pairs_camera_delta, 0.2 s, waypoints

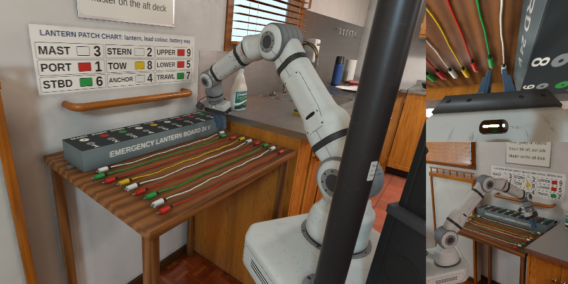R 35 -71 1227, 19 80 57, -76 -26 60, 22. Base. Camera 392, 6 -94 -33

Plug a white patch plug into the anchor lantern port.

position x=-2 y=+3 z=+20 rotation rx=-0.2 ry=-0.2 rz=+0.0 | base forward=+0 left=+0 turn_left=+0.0
